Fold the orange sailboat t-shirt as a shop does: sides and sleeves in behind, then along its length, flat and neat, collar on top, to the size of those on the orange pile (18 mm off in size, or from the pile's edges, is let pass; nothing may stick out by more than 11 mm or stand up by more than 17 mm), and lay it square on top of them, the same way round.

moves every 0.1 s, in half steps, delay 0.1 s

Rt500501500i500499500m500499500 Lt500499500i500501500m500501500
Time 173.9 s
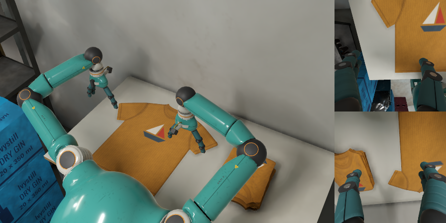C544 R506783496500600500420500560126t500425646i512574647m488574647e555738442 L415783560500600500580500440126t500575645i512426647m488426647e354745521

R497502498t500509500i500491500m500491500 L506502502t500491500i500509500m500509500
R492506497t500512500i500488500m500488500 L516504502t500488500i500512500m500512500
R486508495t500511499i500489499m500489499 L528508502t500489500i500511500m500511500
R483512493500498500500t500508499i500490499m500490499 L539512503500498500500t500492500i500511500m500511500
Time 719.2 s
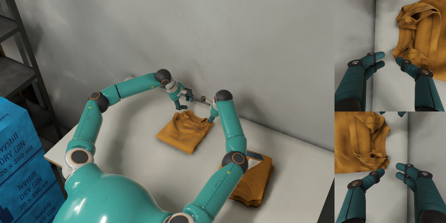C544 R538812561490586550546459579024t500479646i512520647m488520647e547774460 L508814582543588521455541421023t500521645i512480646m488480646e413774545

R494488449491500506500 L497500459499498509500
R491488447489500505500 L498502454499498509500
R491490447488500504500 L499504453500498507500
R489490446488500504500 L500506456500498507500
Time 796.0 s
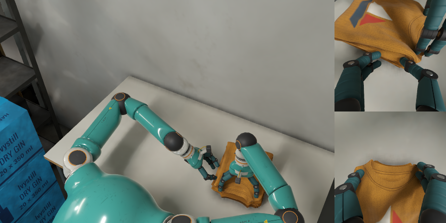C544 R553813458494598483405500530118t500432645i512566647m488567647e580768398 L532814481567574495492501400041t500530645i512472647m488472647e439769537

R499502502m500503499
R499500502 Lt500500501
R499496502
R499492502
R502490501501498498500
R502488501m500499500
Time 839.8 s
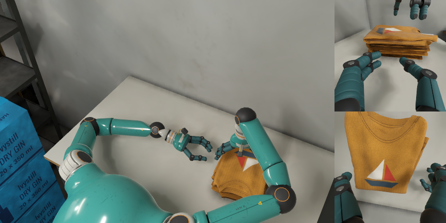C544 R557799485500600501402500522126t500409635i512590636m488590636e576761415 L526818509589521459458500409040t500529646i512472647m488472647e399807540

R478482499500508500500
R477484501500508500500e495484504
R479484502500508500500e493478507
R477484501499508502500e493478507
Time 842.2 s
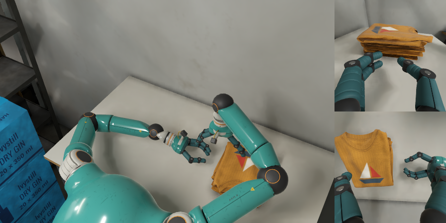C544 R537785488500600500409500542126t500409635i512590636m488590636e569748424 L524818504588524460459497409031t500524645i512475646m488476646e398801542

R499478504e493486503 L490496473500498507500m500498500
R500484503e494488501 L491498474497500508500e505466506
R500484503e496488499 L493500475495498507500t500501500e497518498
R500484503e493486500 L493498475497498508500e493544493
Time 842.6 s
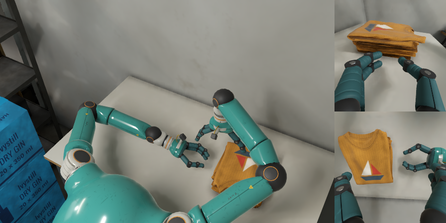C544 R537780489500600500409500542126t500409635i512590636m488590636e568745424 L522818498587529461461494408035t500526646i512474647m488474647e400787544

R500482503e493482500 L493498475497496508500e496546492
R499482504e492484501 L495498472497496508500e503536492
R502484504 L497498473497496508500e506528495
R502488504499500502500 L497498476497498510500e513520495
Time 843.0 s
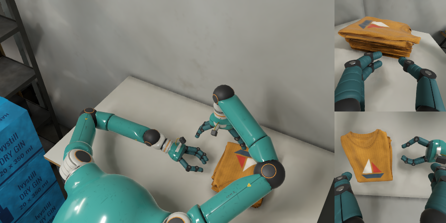C544 R538776490500600500409500542126t500409635i512590636m488590636e566741425 L520817492587533463464489407036t500527645i512474647m488474647e400797543

R500492503e496488499 L501498478497498510500e514516498
R499494502e493484495 L502498480497496508500e517512497
Re496486495 L503498482497496508500e518508498
L505498486497496510500
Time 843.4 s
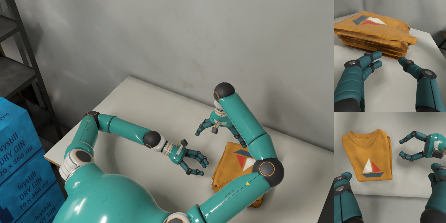C544 R538775490499600500409500542126t500409635i512590636m488590636e565739424 L520817488585538464467485407036t500527645i512474647m488474647e402799542

L508498489497496510500
L511500491
L513500492
L513500492
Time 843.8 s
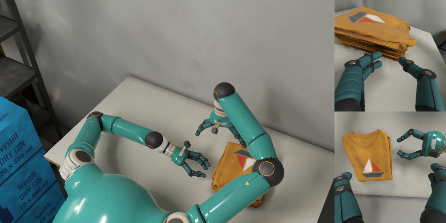C544 R538775490499600500409500542126t500409635i512590636m488590636e565738424 L522817485584542465470482406036t500527645i512474647m488474647e408800542

L516500492
L515500493
L513500495
L512500496
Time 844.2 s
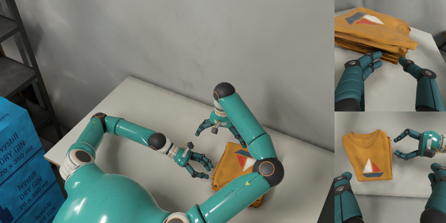C544 R538775490499600500409500542126t500409635i512590636m488590636e565738424 L525817484584542465470482406036t500527645i512474647m488474647e412802541

L510500497
L508500496
L508500496
L507500497
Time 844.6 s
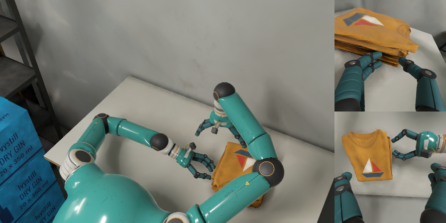C544 R538775490499600500409500542126t500409635i512590636m488590636e565738424 L527817483584542465470482406036t500527645i512474647m488474647e413802541

L507500497
L505500496
L505500496
hold
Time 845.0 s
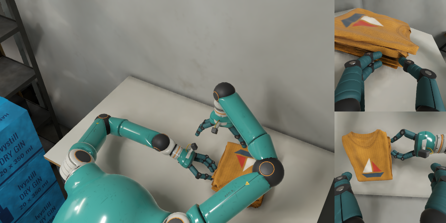C544 R538775490499600500409500542126t500409635i512590636m488590636e565738424 L529817482584542465470482406036t500527645i512474647m488474647e415803540

L503500500
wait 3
L503500500
L503498500
L503498500
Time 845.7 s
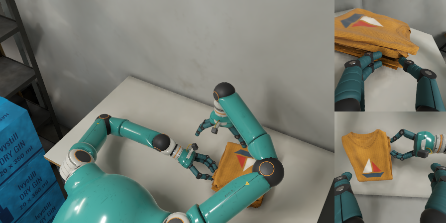C544 R538775490499600500409500542126t500409635i512590636m488590636e565738424 L529817482584542465470482406036t500527645i512474647m488474647e416803540

L503496500
hold
L503498500500498500500
L504500498
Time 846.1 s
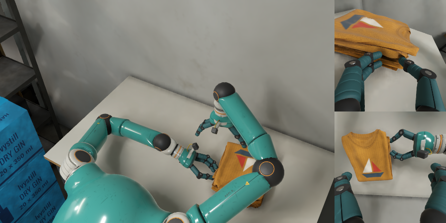C544 R538775490499600500409500542126t500409635i512590636m488590636e565738424 L530816482584542465470482406036t500527645i512474647m488474647e417803540

L504500498
L503500500
L503500500
hold
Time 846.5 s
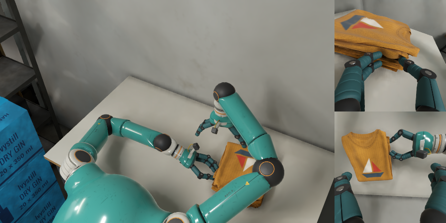C544 R538775490499600500409500542126t500409635i512590636m488590636e565738424 L530816482584542466470482406036t500527645i512474647m488474647e417803540

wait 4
L498500499
L496500499
L494500501
L492500501
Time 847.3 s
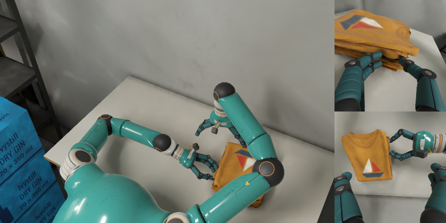C544 R538775490499600500409500542126t500409635i512590636m488590636e565738424 L530816482584542466470482406036t500527645i512474647m488474646e417803540

L489500502
L487500505
L488500506
L488500506
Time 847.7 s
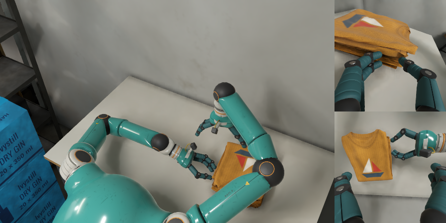C544 R538775490499600500409500542126t500409635i512590636m488590636e565738424 L527816482584542466471482406036t500527645i512474647m488474646e415803540

L488500506
L489500509500502500500
L490500510501502498500
L490502510502502494500
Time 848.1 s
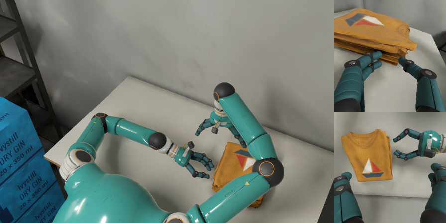C544 R538775490499600500409500542126t500409635i512590636m488590636e565738424 L525816484584542465470482406036t500527645i512474647m488474646e412802541

L491502513503504492500
L491502516503504490500
L494502518503504490500
L498504520504504491500
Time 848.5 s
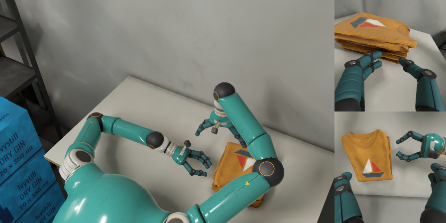C544 R538775490499600500409500542126t500409635i512590636m488590636e565738424 L523817488586536464466487407036t500527645i512474647m488474646e406801542

L500502524503504492500
L500502527501504491500
L501502530503504490500
L502504531503504490500e490456510
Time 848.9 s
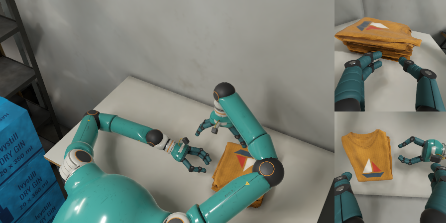C544 R538775490499600500409500542126t500409635i512590636m488590636e565738424 L523817493587531462463491408036t500527645i512474647m488474646e402797543

L504502530503504492500e497450510
L503502524502504494500e501454508
L504504525502502494500e499474504
L507504535503500492500e490534493
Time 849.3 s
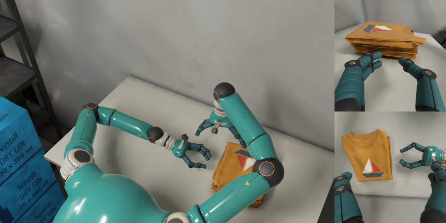C544 R538775490499600500409500542126t500409635i512590636m488590636e565738424 L524818499588527460460495408036t500527645i512474647m488474646e402788544

L508504537503502492500e482578485
L505506535503504492500e487580481
L505502531503504492500e493560483
L505502523502502494500e496540488
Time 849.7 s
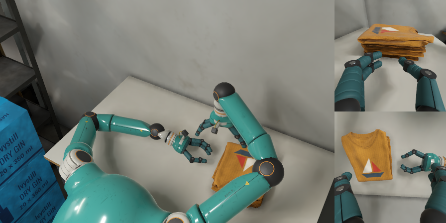C544 R538775490499600500409500542126t500409635i512590636m488590636e565738424 L525818506588523459458498409036t500527645i512474647m488474646e400800542

L503502517501500496500e499524492
Le501512496
L500500503
hold
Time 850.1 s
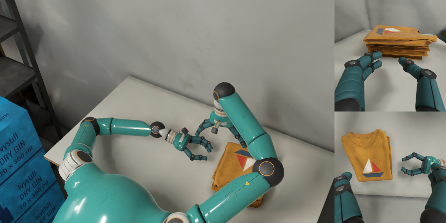C544 R538775490499600500409500542126t500409635i512590636m488590636e565738424 L526818509589521459458500409036t500527645i512474647m488474646e399806540

hold
R502498497 L497496500502500501500t500504500i500496500m500496500
R505498493 L494492501502500504500t500513500i500487500m500487500
R504498491501502498500 L490486500503502507500t500520500i500480500m500480500
R506498487 L487484501504500508500t500525500i500475500m500475500
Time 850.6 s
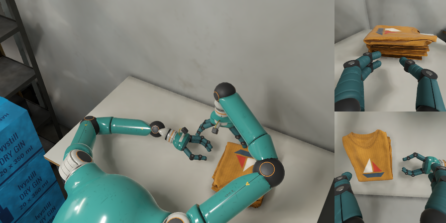C544 R538774489500600500409500542126t500409635i512590636m488590636e565738423 L525817509588523459458500409051t500535646i512467647m488467647e399803541

R509496484 L483480503505500511500t500526500i500473500m500473500
R509496480503502500500 L480474503505500513500t500522500i500477499m500478500
R511496478 L479472502507500515500i500485499m500485500
R513496475 L476470500508500516500t500507499m500493499e489432509
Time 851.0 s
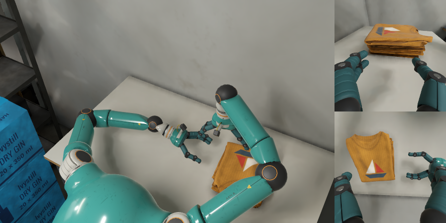C544 R540774485500600502410500544126t500409635i512590636m488590636e567738418 L521812510586532460458500409111t500565646i512436647m488437647e396791543

R513496475500502500500 L474470502508500516500e488434506
R513496475501502498500 L474470502506500516500
R512494476501502498500 L474470499506500516500t500501500
R512494476501502498500 L474472499508500516500
